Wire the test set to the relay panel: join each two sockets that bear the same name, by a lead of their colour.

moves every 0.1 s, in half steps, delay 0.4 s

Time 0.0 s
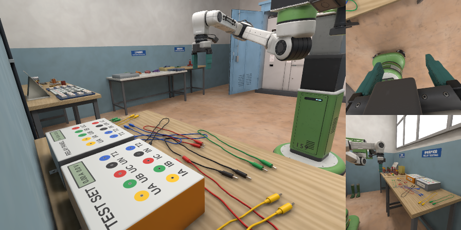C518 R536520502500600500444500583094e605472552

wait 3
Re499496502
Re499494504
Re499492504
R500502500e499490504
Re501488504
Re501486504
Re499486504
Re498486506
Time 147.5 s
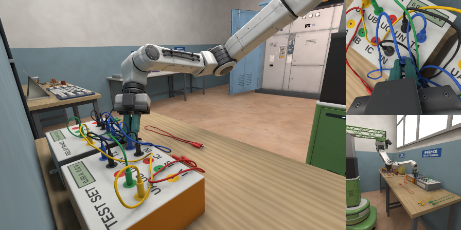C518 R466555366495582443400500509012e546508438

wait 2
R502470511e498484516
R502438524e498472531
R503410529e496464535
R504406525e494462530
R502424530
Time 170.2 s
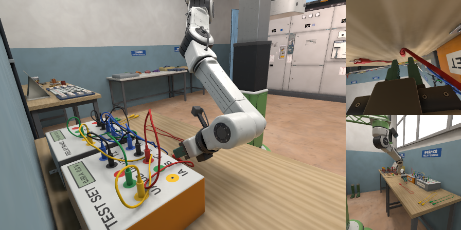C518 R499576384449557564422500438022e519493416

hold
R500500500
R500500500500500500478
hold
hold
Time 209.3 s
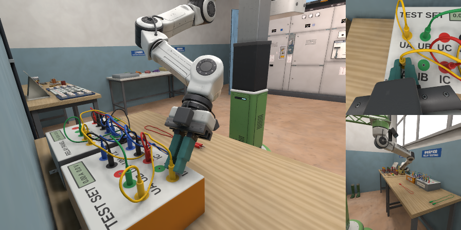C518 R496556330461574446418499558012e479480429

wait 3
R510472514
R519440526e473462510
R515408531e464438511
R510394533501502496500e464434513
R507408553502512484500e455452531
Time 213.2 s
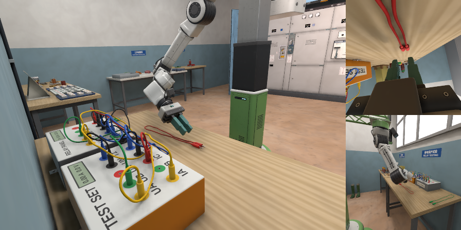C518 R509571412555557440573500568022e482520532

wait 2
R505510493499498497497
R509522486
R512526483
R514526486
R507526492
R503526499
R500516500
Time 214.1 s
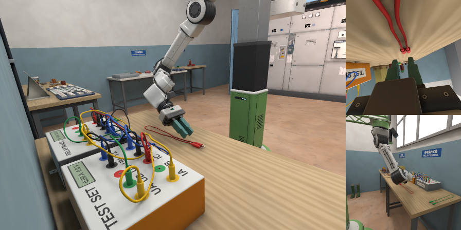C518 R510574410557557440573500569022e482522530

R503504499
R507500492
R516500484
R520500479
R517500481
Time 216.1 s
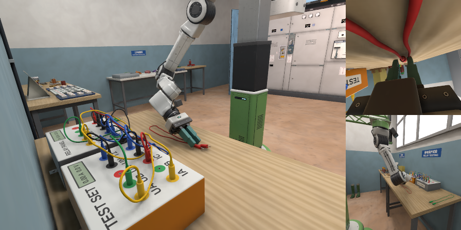C518 R516580403557557440573500569019e486527522

hold
hold
R498470495
R493438489501496504500
R486414478503488516500
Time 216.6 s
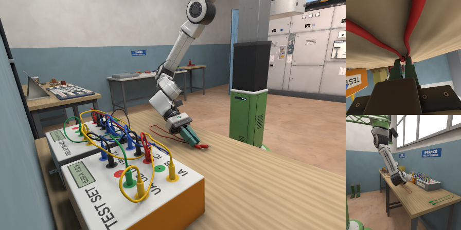C518 R516580403557557440573500569012e486527522

R477408469506482530500e438468446
R473412463508476539500e423454424
R470422460508474543500e418442407
R467428454509472546500e420430397
R464430451509472548500e427418389
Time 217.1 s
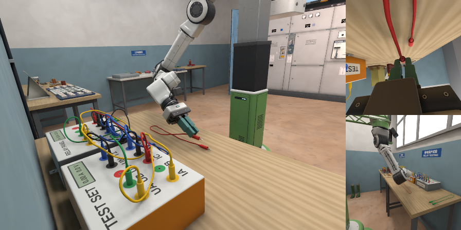C518 R514566400555562444569504573012e482525520

R461434448509472546500e438408387
R460436445507472545500e450400389
R457438440507472545500e465400390
R456440438509472548500e479400393
R453444435509472548500e492400395
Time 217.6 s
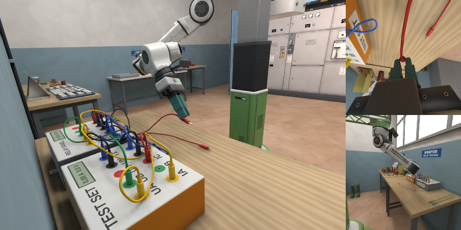C518 R505546388536585462543521588012e461508495

R451448434509472546500e505406402
R448454431509474546500e516412408
R448456426509474548500e524418415
R446462424509472548500e536434417
R447472422509472548500e541444425
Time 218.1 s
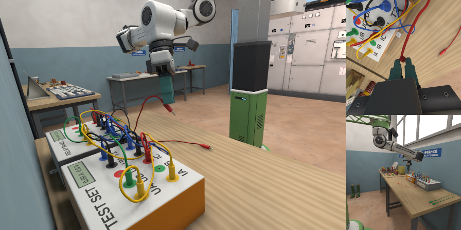C518 R494531372505597475508524597012e453482466

R444490419509472548500e549462426
R446510419507472545500e554484430
R451544428507476541500e555510441
R461578442505480534500e553538453
R475600463503486520500e541554468
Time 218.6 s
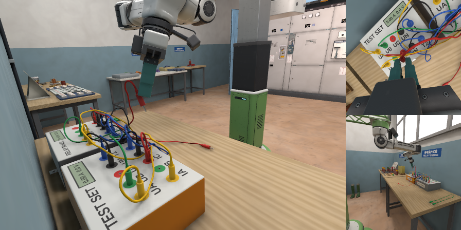C518 R480521352470593481476512596012e461462443

R486600480e531556483
R494588494499498502500e524554493
R498568499e518542498
R499540502e509522499
hold
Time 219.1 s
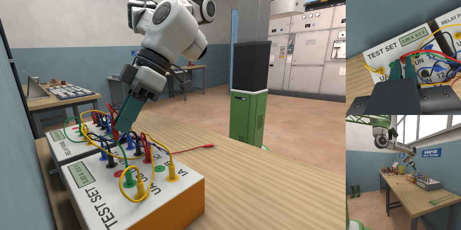C518 R469537336448583479458497591012e474466429

hold
hold
hold
R501506503
R501512503
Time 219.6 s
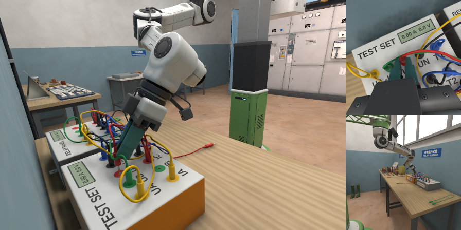C518 R469549336448582478457497590012e478474427

R499514502
R499510502
R499510502
R500510500
R500506500
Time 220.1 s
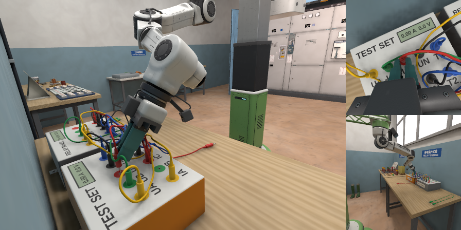C518 R469551336448582478457497590012e478475428

hold
hold
R500512500
R502522501
R504530501
R504532501
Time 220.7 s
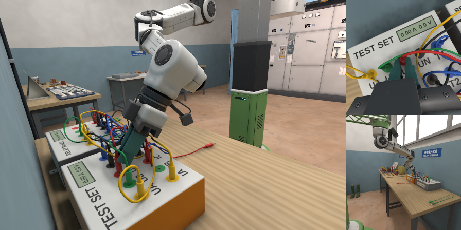C518 R469552336448582478458497590012e479476427

R503528503
hold
R503514503
R501504503e496494499
R501502503
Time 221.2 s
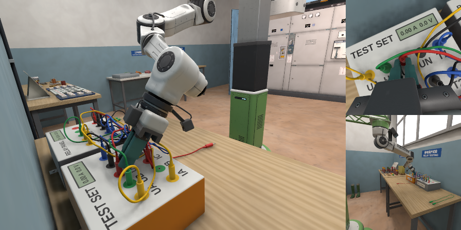C518 R469555336446581478458497591012e481479427

R499500502
hold
hold
hold
R502500501500500500511
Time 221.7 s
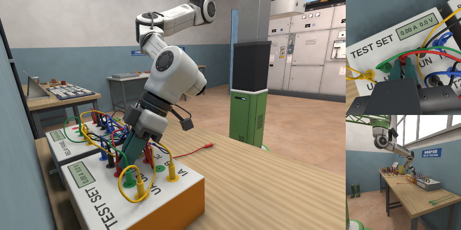C518 R469555336448582478457497590012e480478427

hold
hold
hold
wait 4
R511472506
R522440510
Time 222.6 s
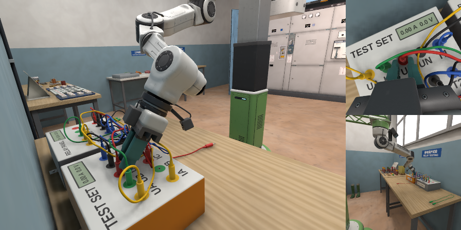C518 R469555336448582478457497590023e480478427

R521408512e471446509
R518392515501502498500e469432510
R520388526504502489500e464432517
R531398543509504475500e461440526
R542424568513506462500e454460541
R554458587517508453500e449482554
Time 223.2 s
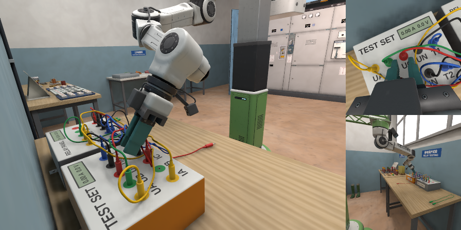C518 R472544338448582478457497590023e476472429

R560494600519508447500e448506562
R563518603519508447500
R564538601519508447500
R563550597519508445500
R559560591517508445500e478574569
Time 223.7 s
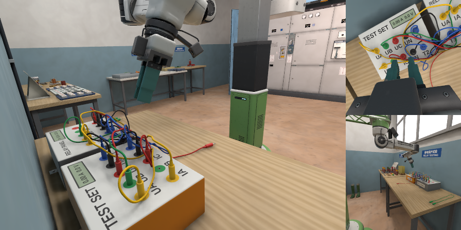C518 R482522352469594486461501592023e465459438

R557568586517508445500e487578567
R553574578519508445500e496584564
R551580571519508447500
R548582563517508447500
R547584559516508448500
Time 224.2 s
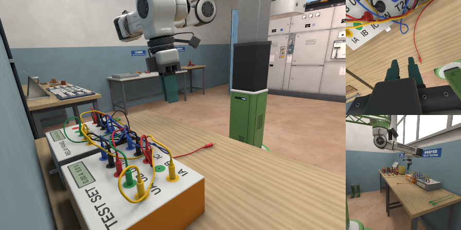C518 R498532377516599502468503595023e455473455

R544586550515506457500
R541582540511504468500e534566525
R535568527507502481500e527544514
R526552516503502492500
R515530505
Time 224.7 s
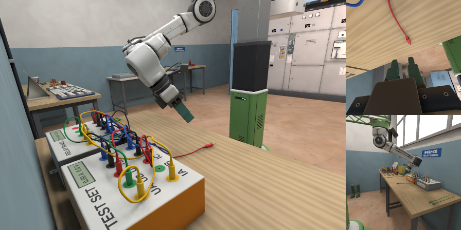C518 R511553395561578514476502597023e458497471

hold
R500500500
hold
hold
hold
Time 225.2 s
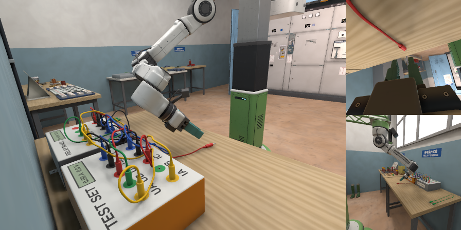C518 R519569402573566516479500598023e465508475

R514512503
R528528506
R533536508
R532534507
R528532506
R520528503
R511520504
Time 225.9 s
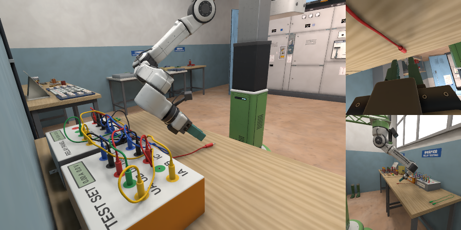C518 R522572402573567516478500598023e466510475

R506512502
hold
hold
R500500500500500500478
hold
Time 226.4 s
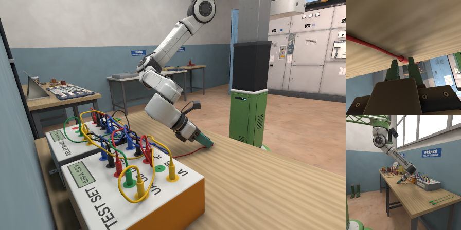C518 R528580403573567516478500598023e470515475

hold
hold
hold
hold
hold
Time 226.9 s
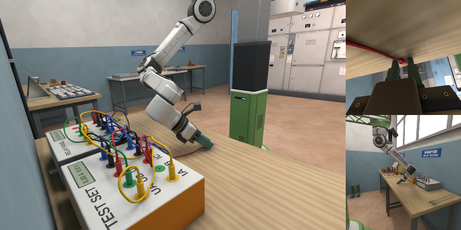C518 R528581403573567516479500598016e471515474

hold
R490466505e481482506
R477430511499496504500
R450410521495490513500
R431410528495484521500
R411414536491478531500
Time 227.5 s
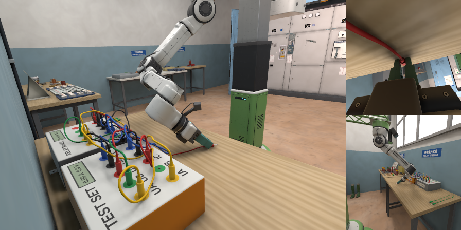C518 R528580404573567516478500598012e471515474

R402422544489474538500e441412528
R396430548485472543500e444408538
R395436550481470542500e453414549
R393440551480468539500
R390444552478470539500
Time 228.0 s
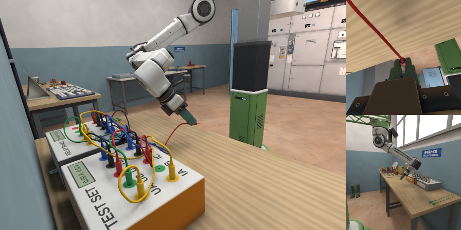C518 R511558410556580520466501594012e458501480

R388448552476470538500
R387450549472470537500e490438600
R383452543470470536500
R379454536468472535500
R376458520467472533500
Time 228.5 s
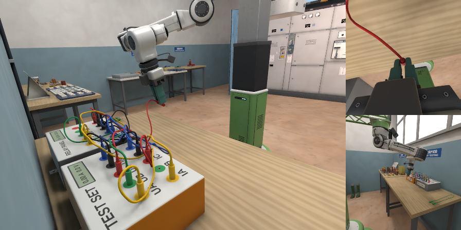C518 R483542424518598513442500581012e446479496

R373464504466470530500e527490597
R371470486462470529500e528500576
R372474467461470526500
R376486448460472524500
R382502437458472521500e514552503
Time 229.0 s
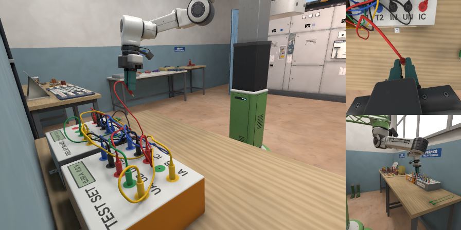C518 R451530433487598485422499563012e448468524

R394526433464476517500e506552483
R407550433472482513500e498552459
R431578444483490507500
R455594461
R476588477496500501500
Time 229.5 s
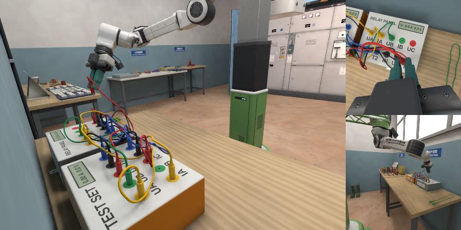C518 R418527422476582448408499540012e453473536

R492572487498500499500
R500542494
hold
R503502499
hold
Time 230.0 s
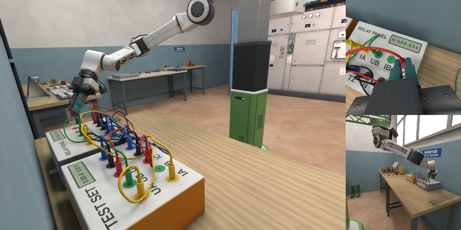C518 R404546411476574437406498534012e453487525

hold
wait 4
R502504501
R502510501
R501512503
R502510501
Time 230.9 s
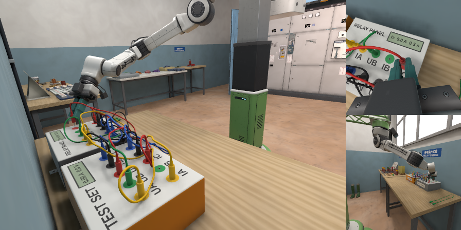C518 R404550411476574438406498534012e454490524

R500510500
R500510500
R500508500
hold
hold
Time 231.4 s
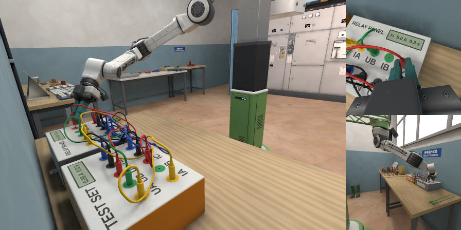C518 R404552411476574437406498534012e455491523

R502512501
R502520501e501506496
R502530501e504510495
R501530503e505512493
R501530503e503510492
R501522503
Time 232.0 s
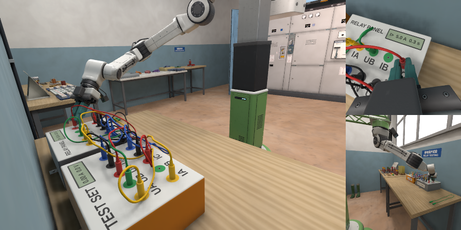C518 R404554411476574437406498534012e455492523

R502512501
R502502501
R502500501
R502498501
hold
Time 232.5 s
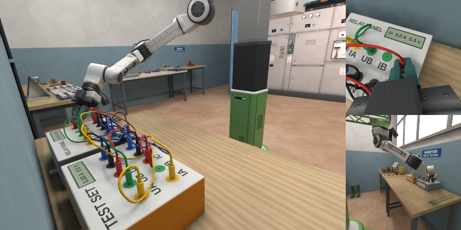C518 R404556411476572436406498534012e456494523

hold
hold
R500498500500500500510
hold
hold
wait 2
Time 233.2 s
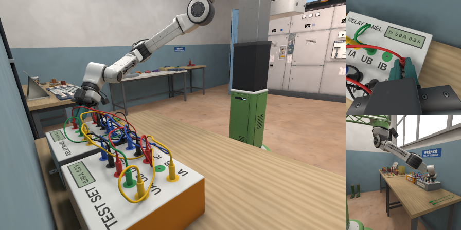C518 R404556411476574437406498534012e456493523

hold
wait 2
R505474515
R512444527
R510412531e491446543
R506398530505500498500
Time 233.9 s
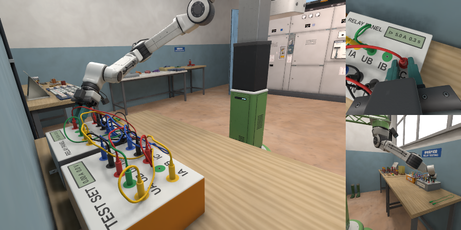C518 R404556411476574437406498534022e456493523

R500408549517502493500
R497438573532504488500
R495484585545506482500
R496524588550508478500
R496544588552508478500e479440465
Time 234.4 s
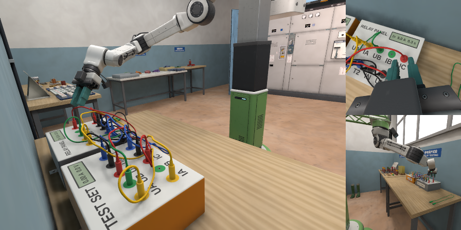C518 R406537418476576439406498534022e454483531

R494548589552508478503
R495544587553508476500
R497544586552508474500
R497544586551508476500
R496542588551508476500e484508433
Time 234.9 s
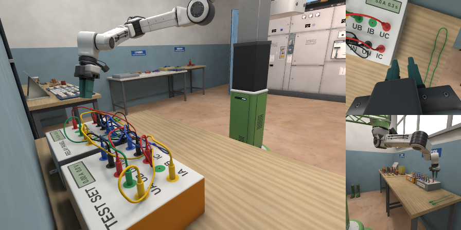C518 R405538440488596476408498540022e449461530

R497542586552508474500e489514428
R497540586550508473500
R498540584550508473500
R501544581550506473500
R506548574545506476500
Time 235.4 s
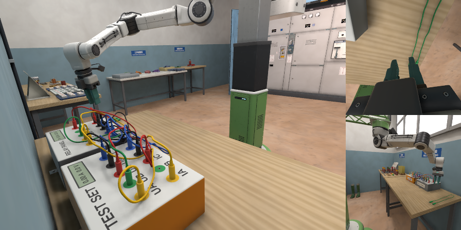C518 R404550464511597522411499546025e444458516

R510554567537506479500
R512554555524504485500
R512548538513500494500
R508530520
R504512508
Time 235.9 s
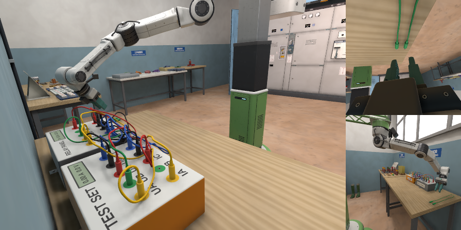C518 R404561484535575557415500552025e445472496

hold
hold
hold
hold
R506514513503500499500
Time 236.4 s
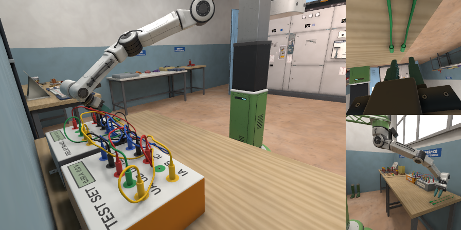C518 R406569491538568562415500553025e449484489

R512530526
R517536529503500497500
R515534529e507518505
R511532523e505516504
R510528519
R507520511
R503512503
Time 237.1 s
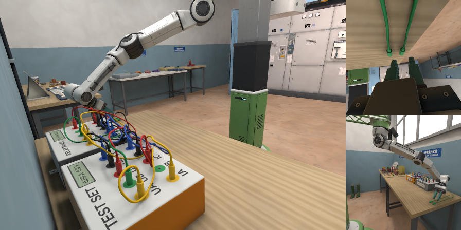C518 R408574495539566564415500553025e450488490

hold
R502502501
hold
R500500500500500500475
hold
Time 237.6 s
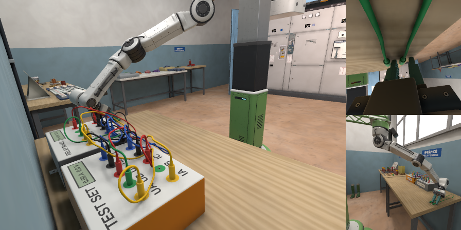C518 R410581499539566564415500553025e451492490

hold
hold
hold
hold
hold
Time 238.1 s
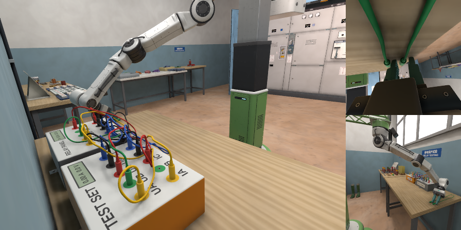C518 R411581499539566564415500553024e452492490

hold
R503468497
R508436490497500501500
R513420481490500505500e467402582
R521422471482500509500e473402582
R526420463477498511500e485402584
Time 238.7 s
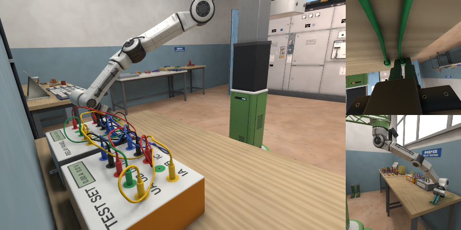C518 R411581499539566564415500552011e452492490

R535418449467496514500e496406590
R545416433460496518500e507410594
R553420421455496520500e517424591
R557424412452496521500e520438581
R559430406452496521500
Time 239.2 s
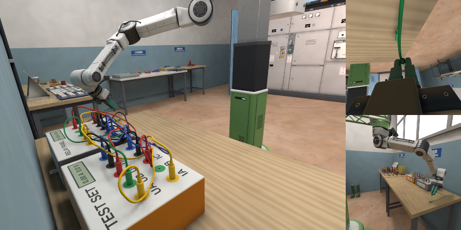C518 R416561492533577555414501551011e445469510

R559436400452496521500
R551442391452494523500e516488538
R543446384452494523500e512500527
R527450376450494522500e505518510
R508454369450494521500
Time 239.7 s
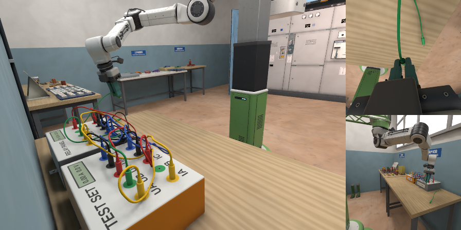C518 R430541470514597520411503546011e449451531

R479462367452494523500
R457474370452496523500
R438486376452494523500e496574475
R426502385452494523500e501588468
R421528400459496519500e504594463
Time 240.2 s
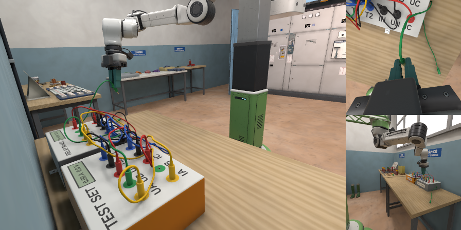C518 R437528439494597478408503539011e451453536

R426554416469498515500e506590453
R441578439481498510500
R458592462
R477584481
R490566492
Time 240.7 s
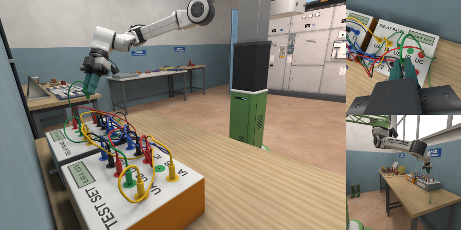C518 R419530410479579443406501535011e450472528

R496536499
hold
hold
hold
hold
